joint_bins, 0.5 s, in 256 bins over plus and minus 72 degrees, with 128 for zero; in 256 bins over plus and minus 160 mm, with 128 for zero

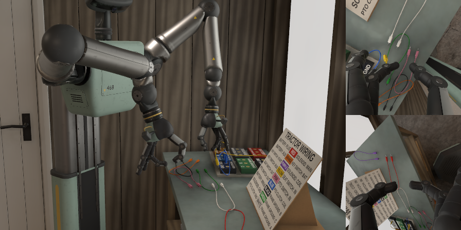R joints 107 40 -109 135 -71 -18 -14, 456 -131 237, 36 10 -93, -88 -28 -38, 22, tips 0 -21 129, 23 103 129, 0 19 130, -23 102 129. L joints -33 146 -18 138 -4 1 -151, 337 329 167, 7 -19 -98, -44 -89 14, 20, tips 0 21 145, 23 -77 145, 0 -16 146, -23 -64 147. Torso joints 857. Base. Camera 1090 -1051 606, -55 81 -19, 82 57 1

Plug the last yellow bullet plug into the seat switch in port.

128 128 128 129 128 128 129 44 128 128 128 128 128 128 128 128 128 128 128 128 107 116 182 130 92 113 155 41 128 128 128 128 128 128 128 128 128 128 128 128 128 128 128 128
